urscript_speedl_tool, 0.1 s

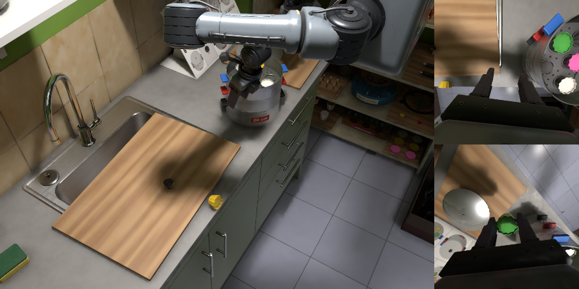R 257 944 1382, -1 100 1, 37 1 -93, 44. L 55 939 1045, -22 96 16, 66 3 75, 53. Base. Camera 1138, -1 74 67, 100 1 0

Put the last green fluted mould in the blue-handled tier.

speedl(in_tool([-0.131, 0.130, -0.072, 0.04, -0.07, 0.23]), a=5) # right
rq_move(162) # right
speedl(in_tool([-0.169, -0.195, 0.053, 0.01, 0.43, -0.17]), a=5) # left
rq_move(111) # left
set_base([0.000, 0.000, 0.00])
